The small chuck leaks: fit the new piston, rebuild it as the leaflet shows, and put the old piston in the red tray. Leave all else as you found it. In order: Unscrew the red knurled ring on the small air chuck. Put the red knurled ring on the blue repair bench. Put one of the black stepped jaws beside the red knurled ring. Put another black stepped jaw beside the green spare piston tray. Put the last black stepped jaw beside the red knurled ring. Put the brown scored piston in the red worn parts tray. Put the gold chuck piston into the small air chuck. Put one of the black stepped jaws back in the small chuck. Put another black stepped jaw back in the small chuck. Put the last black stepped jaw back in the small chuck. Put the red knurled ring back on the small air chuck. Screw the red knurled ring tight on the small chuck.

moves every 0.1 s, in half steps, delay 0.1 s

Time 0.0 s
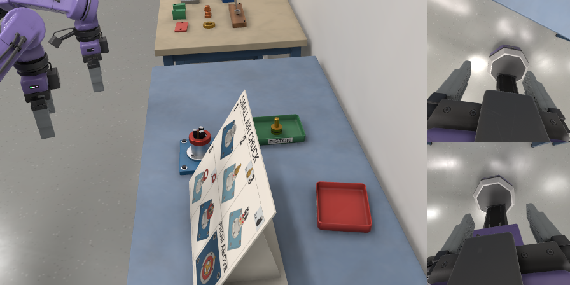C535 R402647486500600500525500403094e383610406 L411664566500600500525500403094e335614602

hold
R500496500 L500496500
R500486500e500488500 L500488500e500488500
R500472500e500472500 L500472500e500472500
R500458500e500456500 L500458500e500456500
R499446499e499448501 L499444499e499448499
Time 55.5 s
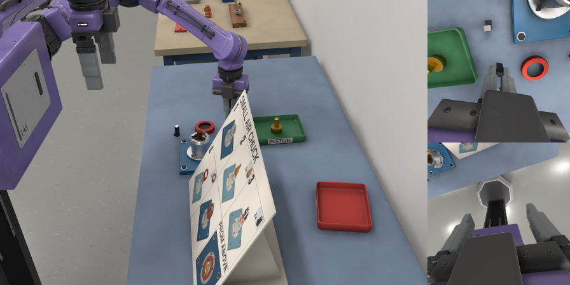C535 R443607463500600500494500400094e401570393 L504698563499600499403499526011e436608599

L500546500
L499524499
hold
L499502499
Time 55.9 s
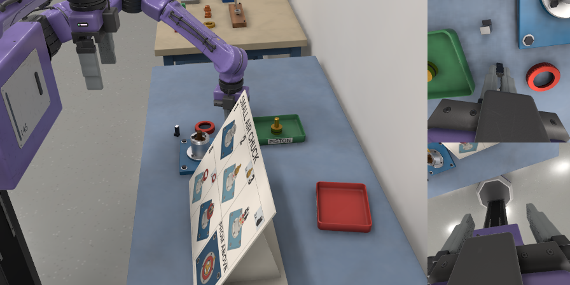C535 R443607463500600500494500400094e401570393 L504706563500600500403500526011e438612598

hold
hold
L500502500500500500512
hold
L500500500
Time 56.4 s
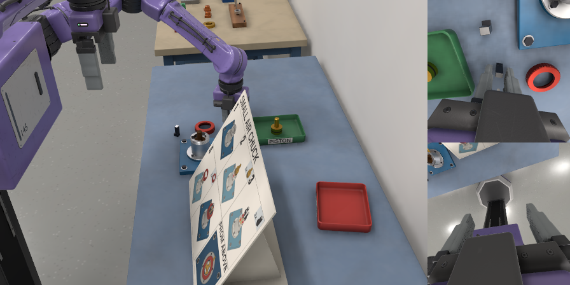C535 R443607463500600500494500400094e401570393 L504706563500600500403500526023e438612598

hold
L499486499
L500464500
L497432497
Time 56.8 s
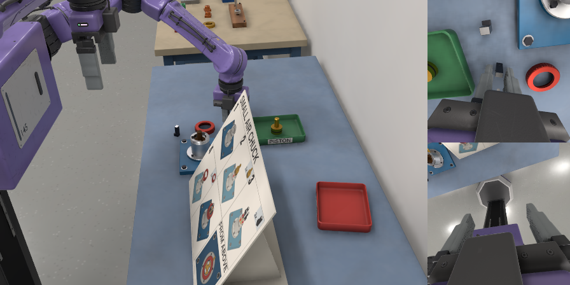C535 R443607463500600500494500400094e401570393 L504705563500600499403500526023e438611598

L493404490
L477396472500496500505e475452512
L460404449500488500500e475448506
L443426427501482501500e480452497
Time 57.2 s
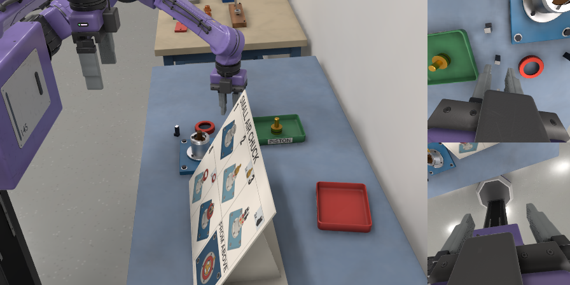C535 R443607463500600500494500400094e401570393 L502689560501600499403501524028e435604599

L433448411501480501500
L427464406500478503500
L426474404499478501500
L434490416499480501500
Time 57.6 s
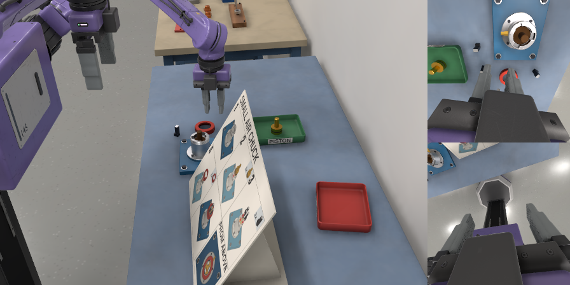C535 R443607463500600500494500400094e401571393 L491680545501600500401501512028e432596598

L447516434500486500500
L466540458e518502479
L483556478e523520489
L494554492499498501500
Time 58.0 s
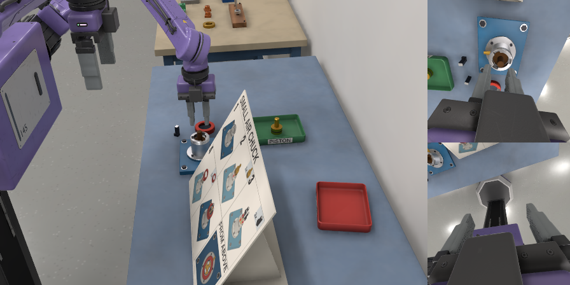C535 R443607463500600500494500400094e401570393 L482684534501600500400501504028e434592593

L499546499
L499532501
hold
hold
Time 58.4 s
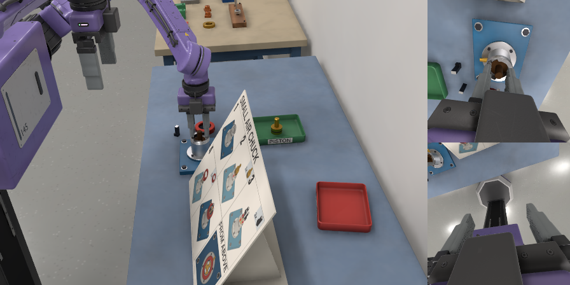C535 R443607463500600500494500400094e401570393 L482691534500600500400500503028e436595592

L500500500
hold
hold
L500500500500500500472
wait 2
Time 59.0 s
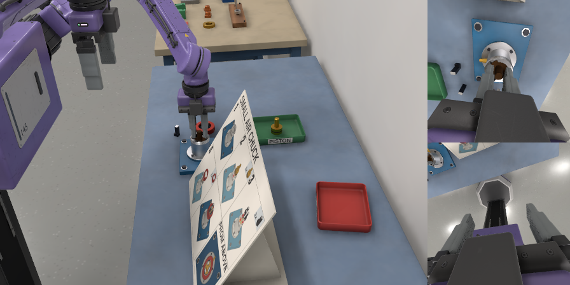C535 R443607463500600500494500400094e401570393 L482691534500600500400500504013e436595592

hold
L500490500
L500474500
L501446501
L501422501
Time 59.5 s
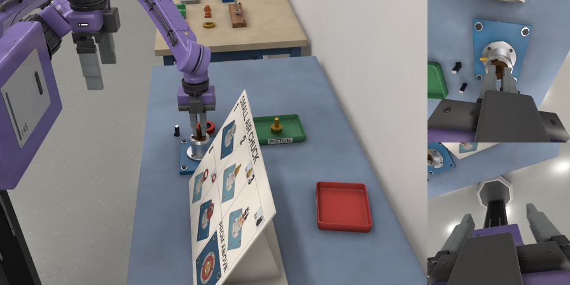C535 R443607463500600500494500400094e401570393 L482689534500600500400500503013e436594592

L513412513e473476513
L534424534
L558450558
L578476580
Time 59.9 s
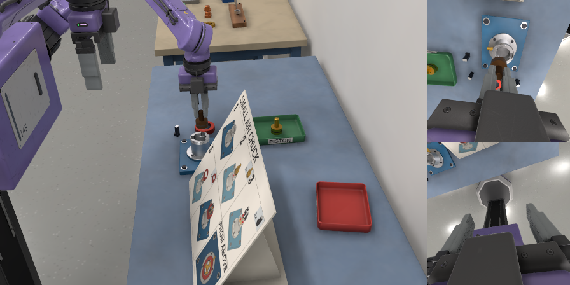C535 R443607463500600500494500400094e401571393 L485675537500600500400501504013e431590595

L590492591
L594500595500500500500
L593500594e521536501
L587500591
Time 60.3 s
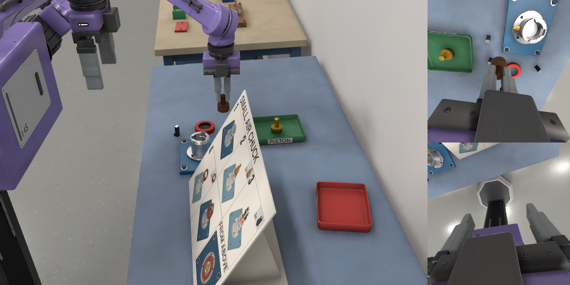C535 R443607463500600500494500400094e401571393 L500673553499600499400499504013e432594596

L576498580
L560500562
L540500539
hold
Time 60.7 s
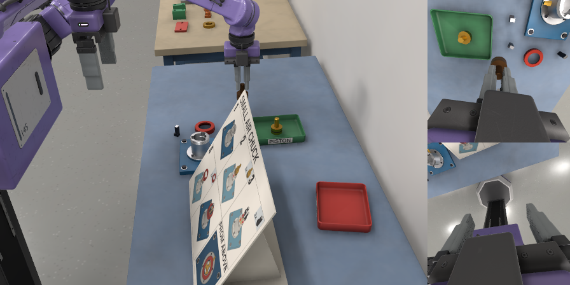C535 R443607463500600500494500400094e401570393 L513673566499600499400499504013e436599595

hold
hold
hold
L500498500
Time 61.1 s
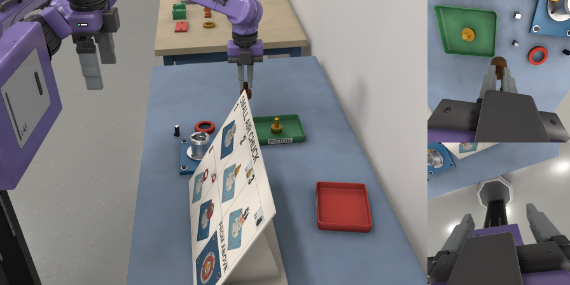C535 R443607463500600500494500400094e401570393 L515673568500600500400500504013e437600594

B502500496
B507500486
B515500470
L504500496 B524499454
R507502493 L507502493501502501500 B531498440
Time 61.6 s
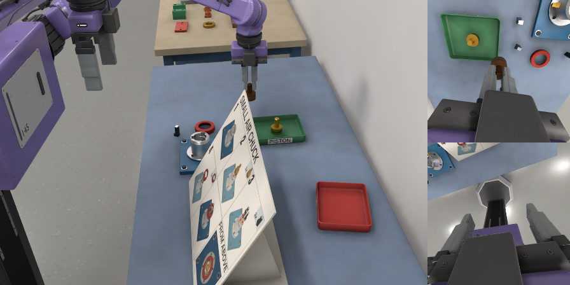C535 R444607461500600500490500400094e400570391 L519673563500600499400501507013e443600591

L506502491 B536498429
B538497424
L499496496 B540497421
B539497423
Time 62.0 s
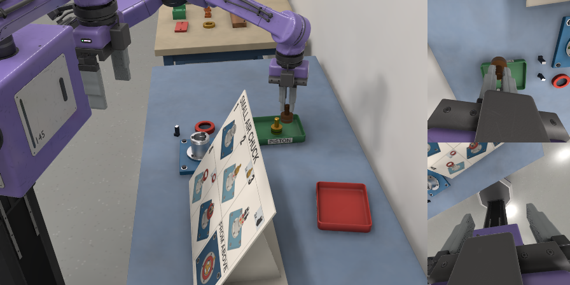C535 R451607443500600500472500404094e394570384 L543674529500600500403500526013e473600572

R496500499 B537497429
B533498437
B527498449
L497496506 B519499464
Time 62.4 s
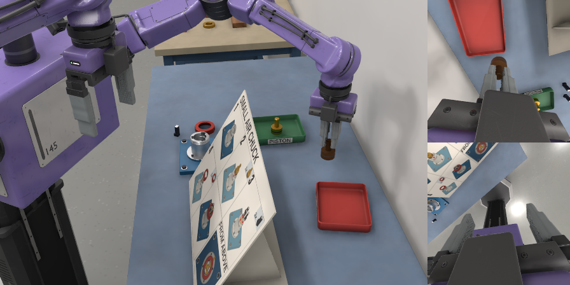C535 R453607421500600500452500412094e384571375 L563674485500600500411499547013e505600539

B511499479
R494496509
L497496509
hold
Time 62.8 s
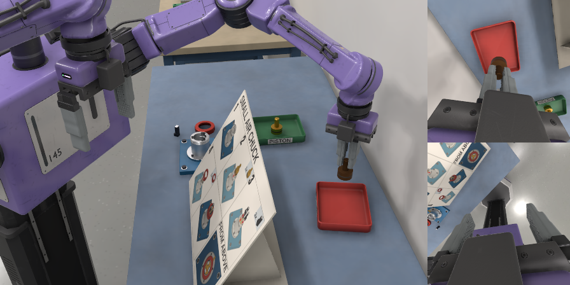C535 R453607416500600500447500415094e382571374 L566673473500600500414500551013e510600534

hold
hold
hold
hold
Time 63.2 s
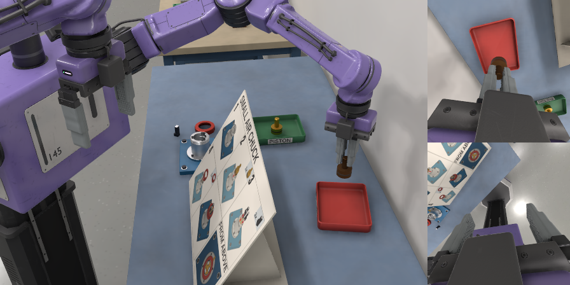C535 R453607417500600500447500415094e382570375 L566673475500600500414500551013e509600535

hold
L497526503
L496556504
L496594504500498500500
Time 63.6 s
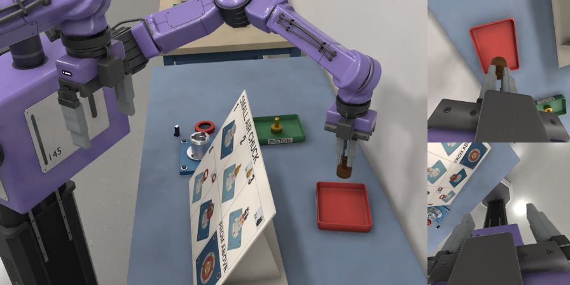C535 R453607417500600500447500415094e382570375 L565674475500600500414500551013e509600535

L497610503
L497604503
L499582501
L499554501e508530494
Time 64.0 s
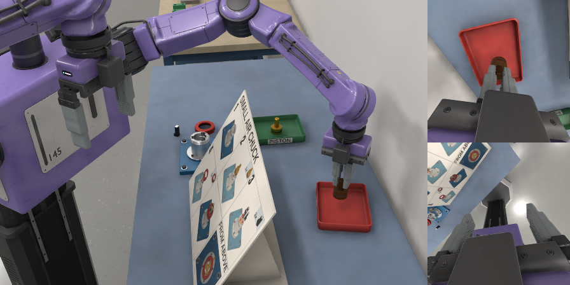C535 R453607417500600500447500415094e382570375 L565692475499600500414499550013e512607533

L497536500
L497520500
hold
L500500500
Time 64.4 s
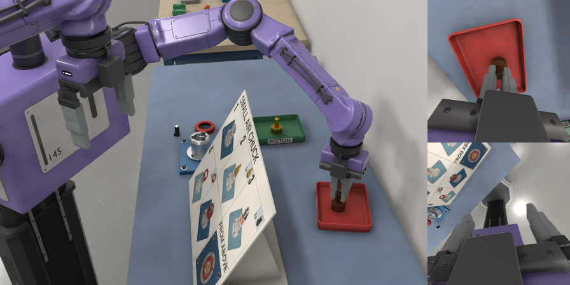C535 R453607417500600500447500415094e382570375 L565700475500600500414500550013e513611532

hold
hold
L500502500500500500517
hold
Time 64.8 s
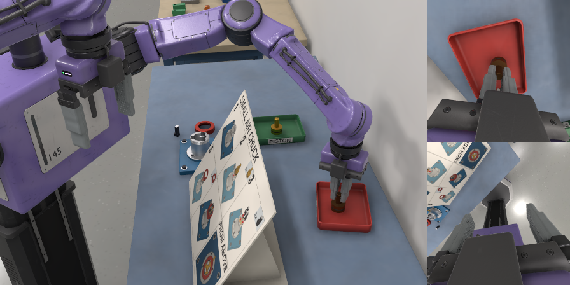C535 R453607417500600500447500415094e382570375 L565700475500600500414500550013e513611532

hold
hold
L500486500
L500462500
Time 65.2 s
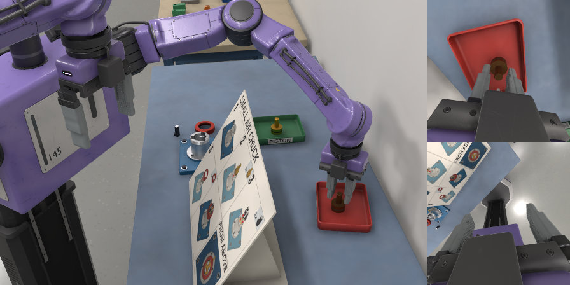C535 R453607417500600500447500415094e382570375 L565700475500600500414500550030e513611532

L497434509
L490414524
L481420551500500500504
L471444584e472472594
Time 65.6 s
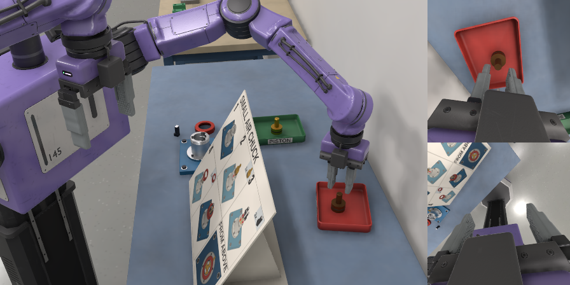C535 R453607416500600500447500415094e382570375 L564689478500600499414501550030e510604538

L463472609501500501500e467490611
L459492622e459508622
L457498623e451518621
L456500622e444534619
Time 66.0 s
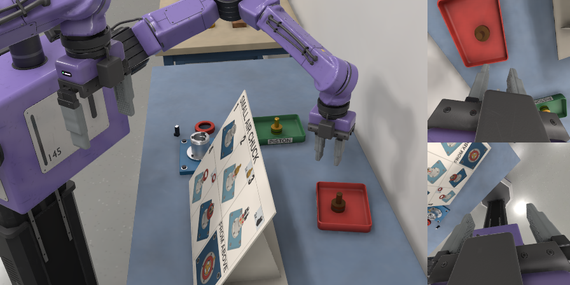C535 R453607417500600500447500415094e382570375 L559683493501600499414501550034e505603553

L454500621e437548615
L454500621e430572611
L456500622e422604605
L456502622
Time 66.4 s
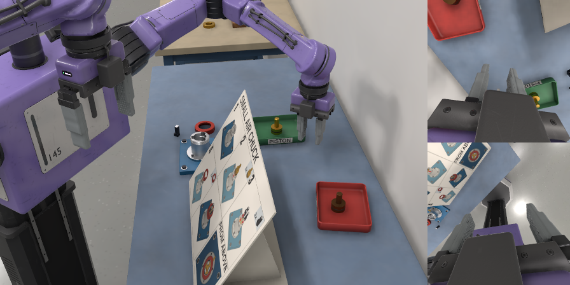C535 R453607416500600500447500415094e382570375 L551683514501600499414501550034e495611575

L457502621
L456502619
L456502622
L454502623
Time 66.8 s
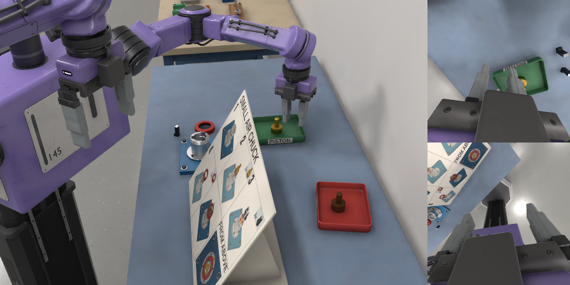C535 R453607417500600500447500415094e382570375 L544683535501600498414501550034e479636589

L457510618
L463522606
L472536579
L483544548e463544492
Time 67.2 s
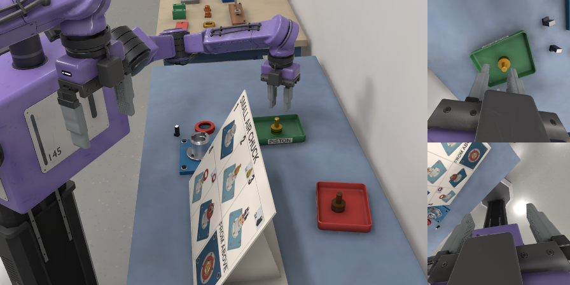C535 R453607417500600500447500415094e382570375 L537684555501600499414501550034e464651591

L493540521
L497524506
hold
hold
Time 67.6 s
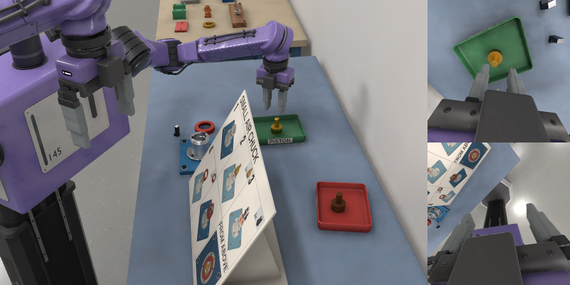C535 R453607417500600500447500415094e382570375 L535691562500600499414500550034e459657590

hold
hold
L508508494
L513518490
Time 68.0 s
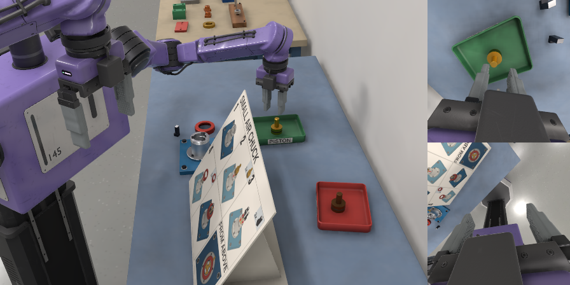C535 R453607417500600500447500415094e382570375 L535691562500600500414500550034e459657590

L513534490
L506542494
L500540497
L499532499
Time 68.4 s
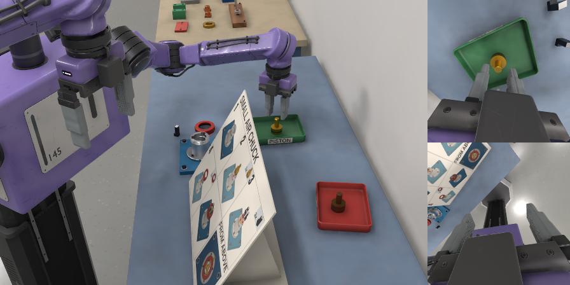C535 R453607417500600500447500415094e382570375 L537696560499600500414500550034e460658589

L499518499e494518492
Le497512494
hold
L500500500
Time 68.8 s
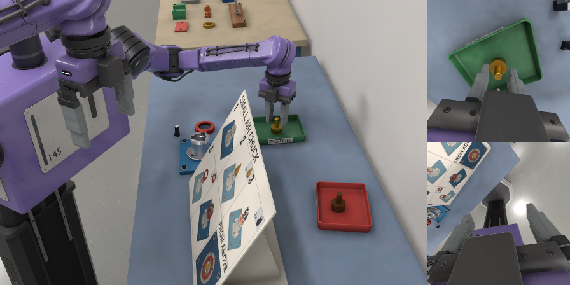C535 R453607417500600500447500415094e382571375 L537700560500600500414500550034e459661588

L500500500500500500466
hold
L500500500
hold
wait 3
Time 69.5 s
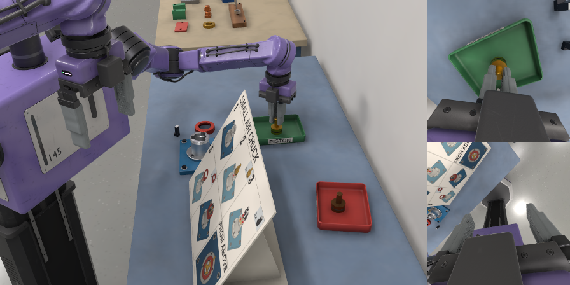C535 R453607417500600500447500415094e382571375 L537700560500600500414500550013e459662588

hold
L500496500
L500472500
L499442499
L497406489e519448521
L494388472
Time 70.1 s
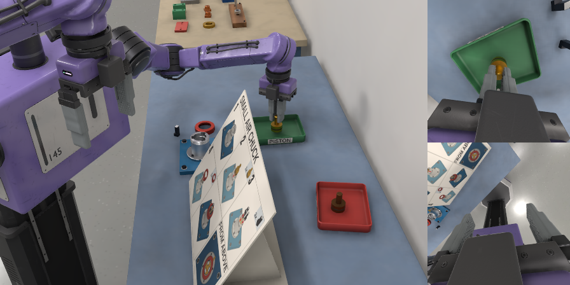C535 R453607417500600500447500415094e382571375 L537696560500600500414500550013e460659589

L491398435
L487424403
L481454380
L481470377500500500500
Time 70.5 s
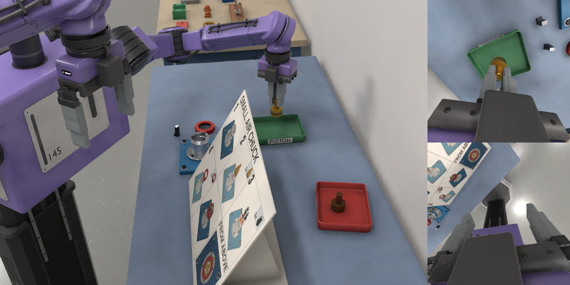C535 R453607417500600500447500415094e382570375 L535679551500600500414500550013e465647592

L482482398
L485486424
L491492458
hold
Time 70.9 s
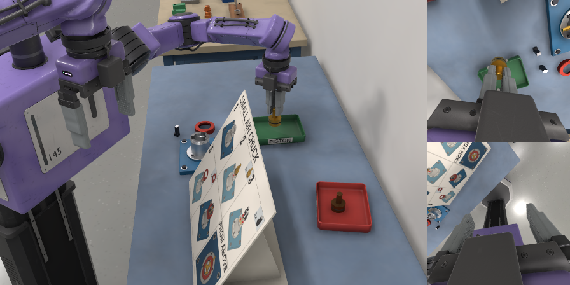C535 R453607416500600500447500415094e382570375 L532676533500600501414500550013e474638591

hold
hold
hold
L499498499 B500500501
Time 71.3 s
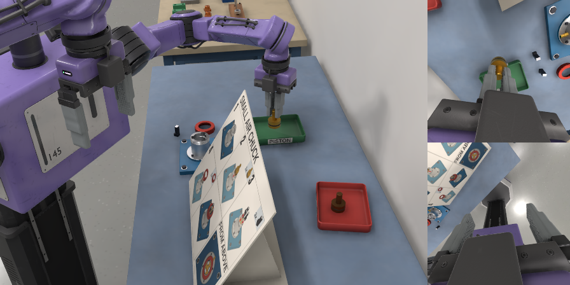C535 R453607417500600500447500415094e382570375 L532675531500600500414500550013e475637591

B496500508
B489500522
B480499536
R494496509 L494498509 B473499546
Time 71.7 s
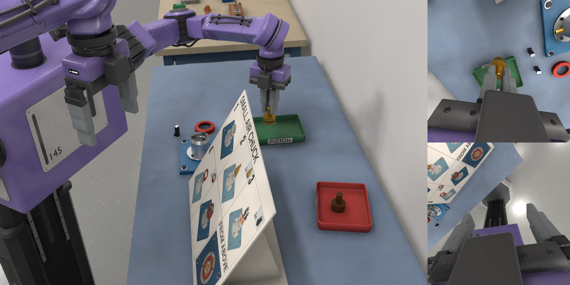C535 R455608420500600500452500412094e384570375 L527675538500600501411499546013e470637594

B467499554
R494498503 B463499561
B460498568
L499496499 B460498570
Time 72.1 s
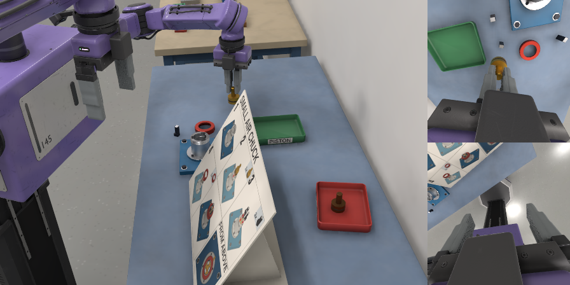C535 R452607439500600500468500405094e392570381 L502675568500600500404500529013e438637611

B463499568
R499500501 B467499560
B472500551
B479500538
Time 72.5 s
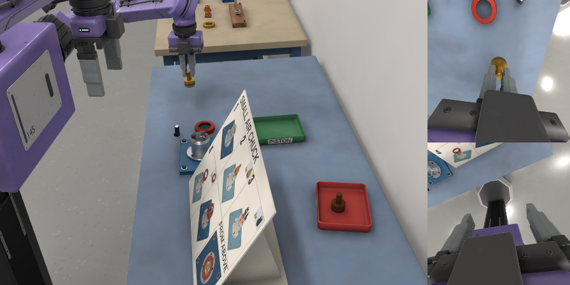C535 R445607458500600500487500401094e399570389 L470675595500600500401500510013e398637624

R503500494 L504498496 B487500523
L506500494
R506502494 L507500496
hold
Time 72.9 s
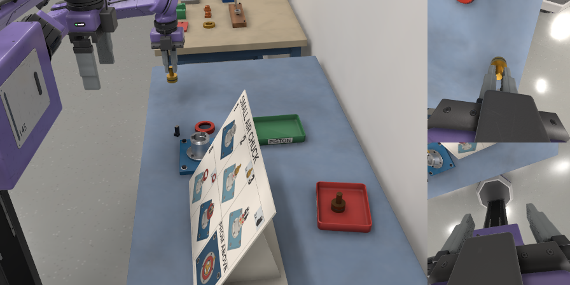C535 R442607463500600500492500400094e400570393 L460675600500600500400500505013e382637627

hold
hold
hold
hold
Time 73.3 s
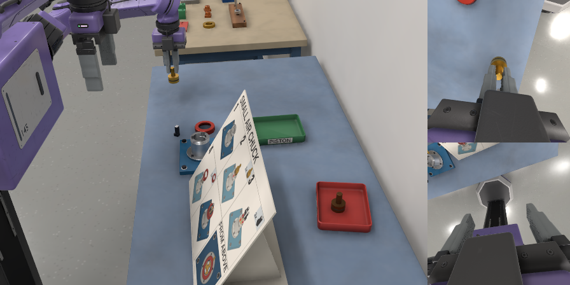C535 R443607462500600500493500400094e400570392 L460675600500600500400500505013e383637627

hold
R501500499
hold
hold
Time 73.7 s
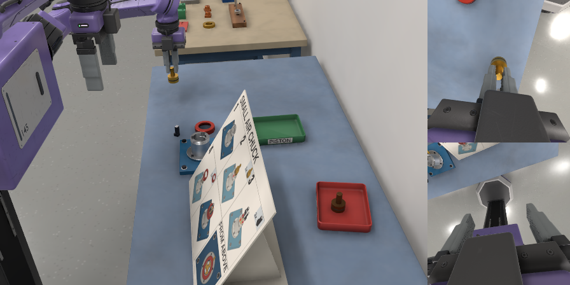C535 R443607462500600500493500400094e400570393 L460675600500600500400500504013e382637627

L507498476
L515498450
L528498415
L536498395
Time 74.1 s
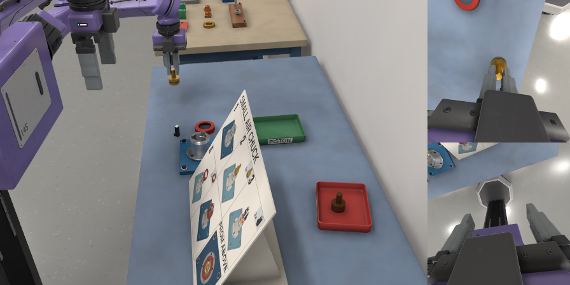C535 R443607463500600500493500400094e400570393 L462675593500600500400500504013e387632628

L539498381
L540498377
L540498377
L540498377
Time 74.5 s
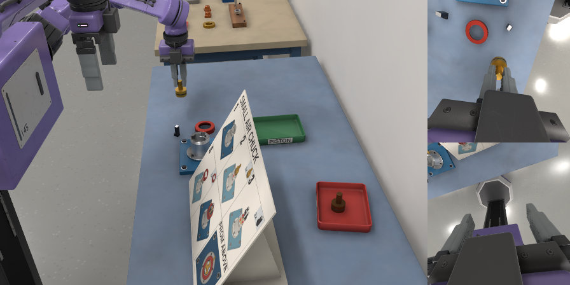C535 R443607462500600500493500400094e400570393 L468675575499600501400499504013e399619626

L540496377
L540496377e597436430
L540498377e594448421
L539500381e587462420
